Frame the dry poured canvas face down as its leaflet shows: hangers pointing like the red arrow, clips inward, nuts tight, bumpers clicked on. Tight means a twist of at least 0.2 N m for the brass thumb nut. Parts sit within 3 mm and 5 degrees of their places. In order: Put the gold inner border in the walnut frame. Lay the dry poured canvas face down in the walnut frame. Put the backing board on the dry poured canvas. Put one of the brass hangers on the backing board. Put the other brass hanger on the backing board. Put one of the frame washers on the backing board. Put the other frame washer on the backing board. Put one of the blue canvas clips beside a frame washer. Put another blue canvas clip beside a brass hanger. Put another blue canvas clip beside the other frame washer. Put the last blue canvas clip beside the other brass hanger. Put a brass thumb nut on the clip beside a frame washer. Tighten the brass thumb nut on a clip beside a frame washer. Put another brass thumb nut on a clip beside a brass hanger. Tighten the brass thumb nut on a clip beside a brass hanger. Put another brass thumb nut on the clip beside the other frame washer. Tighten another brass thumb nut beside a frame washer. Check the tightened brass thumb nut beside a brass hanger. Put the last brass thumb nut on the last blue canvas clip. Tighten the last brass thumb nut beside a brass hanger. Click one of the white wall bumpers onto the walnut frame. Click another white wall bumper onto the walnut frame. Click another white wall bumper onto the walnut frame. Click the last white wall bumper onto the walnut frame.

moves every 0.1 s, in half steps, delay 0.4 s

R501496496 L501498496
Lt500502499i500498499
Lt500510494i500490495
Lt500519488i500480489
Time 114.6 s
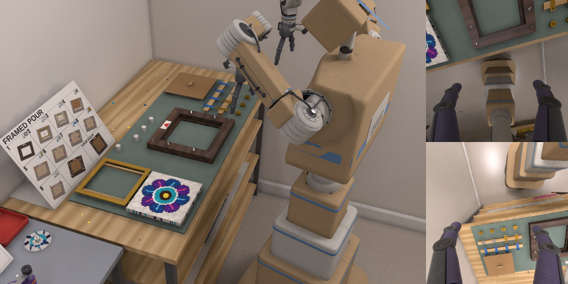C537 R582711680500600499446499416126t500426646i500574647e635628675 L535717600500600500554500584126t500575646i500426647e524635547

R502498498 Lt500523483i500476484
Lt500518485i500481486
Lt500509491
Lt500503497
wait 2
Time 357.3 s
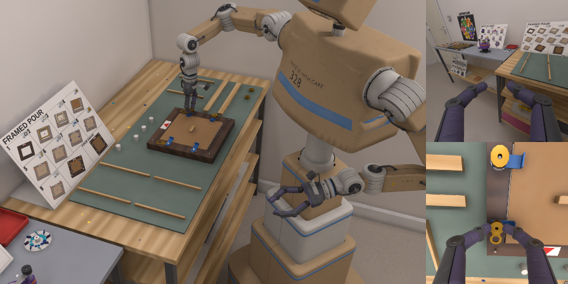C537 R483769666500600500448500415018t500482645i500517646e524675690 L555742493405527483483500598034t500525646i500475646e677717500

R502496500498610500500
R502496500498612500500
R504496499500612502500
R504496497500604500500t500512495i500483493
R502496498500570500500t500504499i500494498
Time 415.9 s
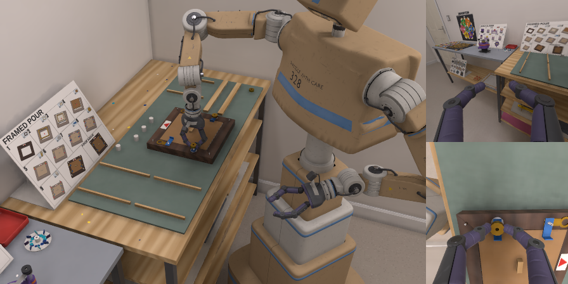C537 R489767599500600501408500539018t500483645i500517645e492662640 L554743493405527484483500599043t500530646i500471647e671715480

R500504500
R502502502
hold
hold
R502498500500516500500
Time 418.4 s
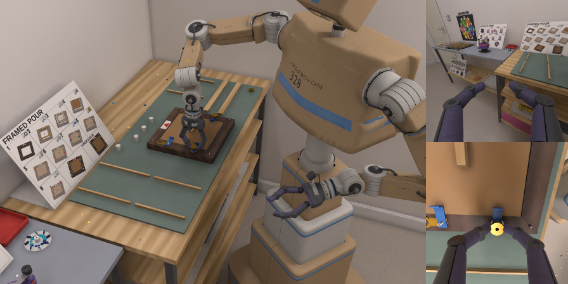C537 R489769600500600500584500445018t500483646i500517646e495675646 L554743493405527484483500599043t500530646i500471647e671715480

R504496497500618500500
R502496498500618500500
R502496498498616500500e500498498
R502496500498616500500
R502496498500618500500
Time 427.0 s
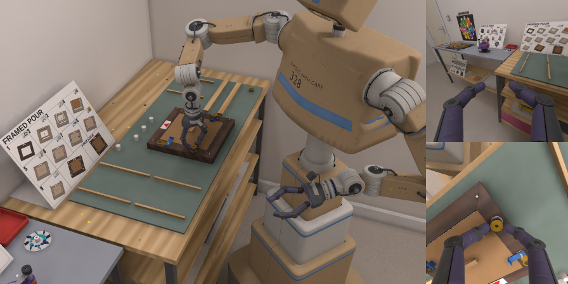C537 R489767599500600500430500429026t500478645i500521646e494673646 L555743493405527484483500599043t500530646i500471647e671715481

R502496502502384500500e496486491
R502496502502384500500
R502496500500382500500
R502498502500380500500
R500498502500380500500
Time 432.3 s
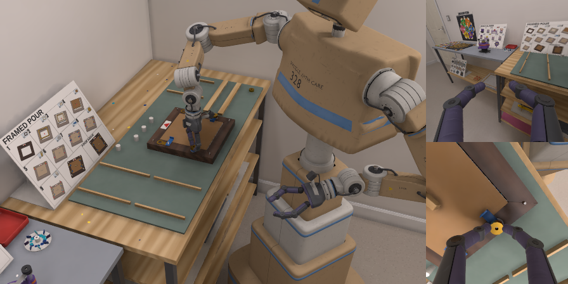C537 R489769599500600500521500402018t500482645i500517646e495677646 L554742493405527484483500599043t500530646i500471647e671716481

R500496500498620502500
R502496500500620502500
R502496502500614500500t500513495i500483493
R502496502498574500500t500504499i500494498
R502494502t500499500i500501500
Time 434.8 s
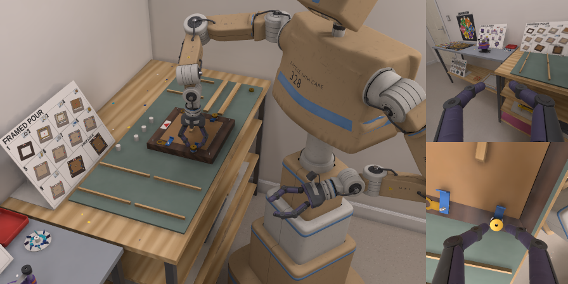C537 R489767599500600500600500509029t500477646i500523646e493667644 L554743493405527484483500599043t500530646i500471647e671715481

R502496500500382500500e498484488
R502496500500380502500
R502498500500380502500
R502500502500382500500e500504500
R500500502500380500500
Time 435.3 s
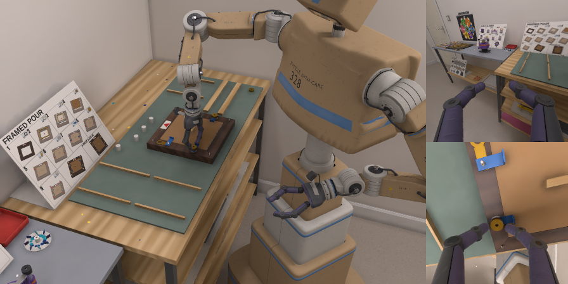C537 R489767599500600500538500592029t500477646i500523646e492663642 L555742493405527484483500599043t500530646i500471647e671715481

R500504502502386500500e500506500
R502508500500414500500
R502512502500444500500
R500506502500474500500
R502502500500492500500
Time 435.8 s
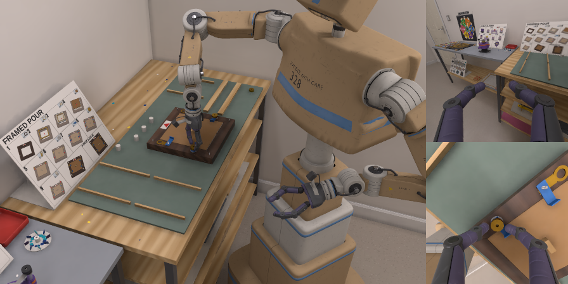C537 R489767599500600500444500583029t500477646i500523646e492662641 L554742493405527484483500599043t500530646i500471647e671716481

R502498500
hold
Rt500504500i500496500
hold
Rt500504500i500496500
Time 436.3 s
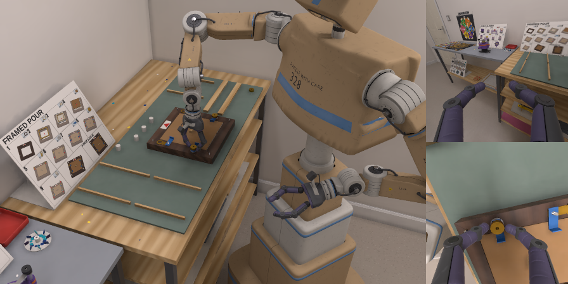C537 R489769599500600500419500558029t500477646i500523646e492664640 L555742493405527484483500599043t500530646i500471647e671716480

Rt500504500i500496500
Rt500502499i500496499
Rt500509497i500487495
Rt500515494i500478491
Rt500516493i500476489
R502496500500502500500t500517493i500476489
R502496500500516500500
R502496500500536500500
R502496502500568500500
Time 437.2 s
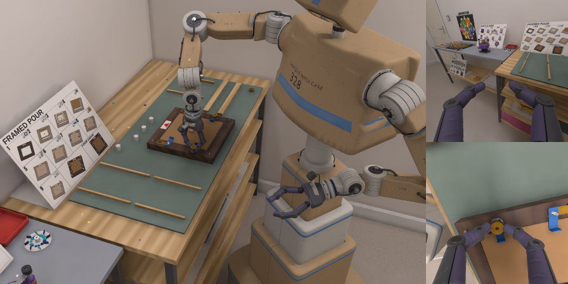C537 R489769599500600500419500558018t500483645i500518646e492664640 L554742493405527484483500599043t500530646i500471647e671716480

R502496502500596500500
R502496502500610502500
R502498500500610502500
R502496500500612500500
R504496499498612500500e501508506
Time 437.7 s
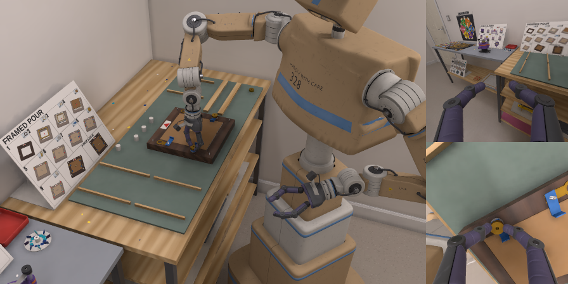C537 R489769599500600500455500589018t500483645i500518646e492666642 L554742493405527484483500599043t500530646i500471647e671716480

R504498499498612500500
R504496499500612500500
R504496499500612500500
R504496499500612500500
R504496499500612500500
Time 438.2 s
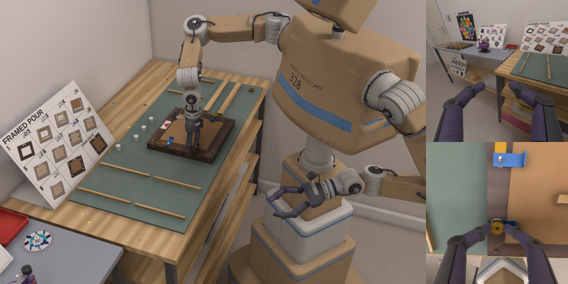C537 R489769599500600500553500585018t500483645i500518646e493669644 L554743493405527484483500599043t500530646i500471647e671717480

R504496499500612500500
R504496499500610500500e502508500
R504496497500610500500
R504496497500614500500
R502496498498612500500
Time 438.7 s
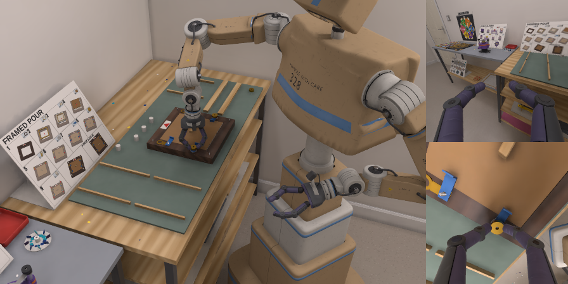C537 R489769599500600500600500497018t500483646i500517646e494674645 L554742493405527484483500599043t500530646i500471647e671717480

R502496498498612500500
R502496498500612500500e502506500
R502496498500610500500e497492495
R502496498500610502500
R502496500500610502500
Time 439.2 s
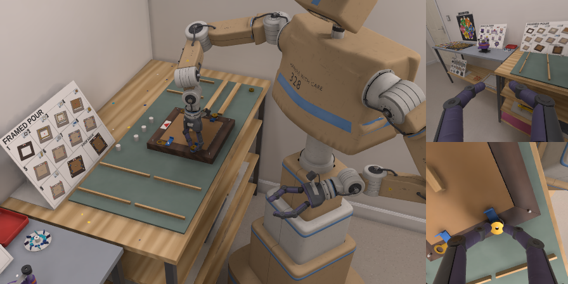C537 R489769600500600500558500418018t500483646i500517646e495676646 L554742493405527484483500599043t500530646i500471647e671716480

R502496500498610500500e500498500
R502496500498614500500
R502496500498612500500e500500500
R502496500498612500500
R502496500500602500500t500513495i500482493
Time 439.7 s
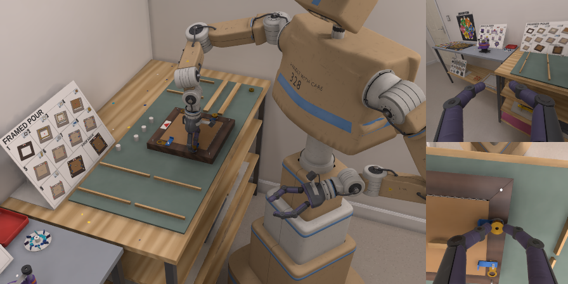C537 R489770599500600500450500413018t500483646i500517646e495677646 L554742493405527484483500599043t500530646i500471647e671716480

R502494500500568500500t500504498i500494498
R502492500500526502500t500499500i500501500
R502486500500490502500t500497500i500503500
R502478500500464500500t500497500e493474497
R502484502500430500500t500498500e493470493
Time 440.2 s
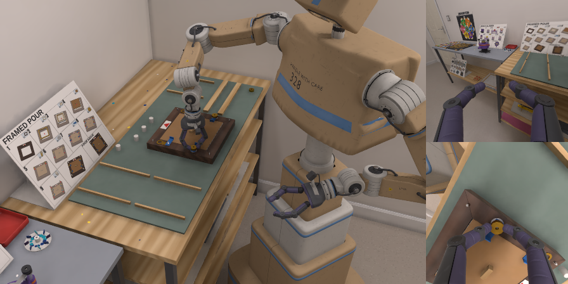C537 R489769599500600500401500486019t500482646i500518646e495678647 L554742493405527484483500599043t500530646i500471647e671717480

R502492500500400500500t500498500i500502500e494478493
R502496500502386500500
R502498502502384500500t500499500
R502498502500380500500
R502498502500380500500i500501500
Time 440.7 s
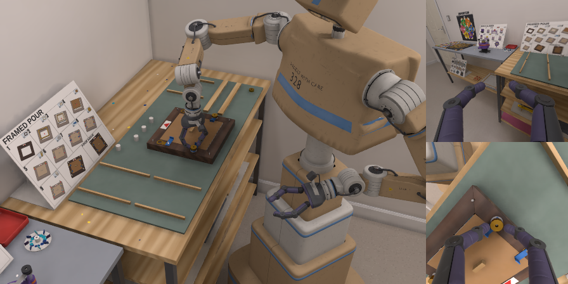C537 R489767599500600500418500442026t500478646i500521646e494673646 L555742493405527484483500599043t500530646i500471647e671716480

R502496500502382500500e496486489
R502496500502380500500
R502498502500382500500
R502498502500380500500
R502498502500382500500
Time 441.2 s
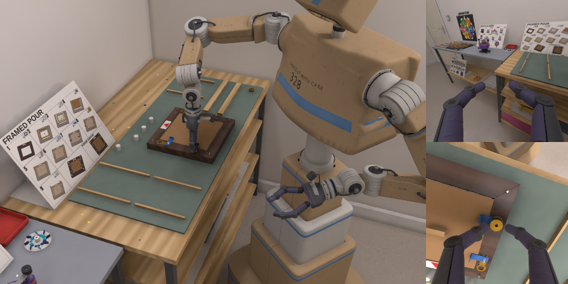C537 R489767599500600500513500401028t500477646i500522646e493671645 L555742493405527484483500599043t500530646i500471647e671716480

R502496502502384500500
R502496500502382500500
R502498500500380500500e496480489
R502498500500384500500
R502496502500384500500
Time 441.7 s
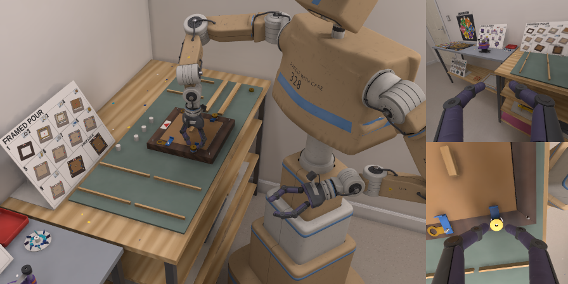C537 R489767599500600500590500455028t500477646i500522646e493669645 L555742493405527484483500599043t500530646i500471647e671716480

R502496502500382500500
R502498502500382500500
R500498502500382500500
R500496500500380500500
R502496500500382500500e500502498 Le498498498
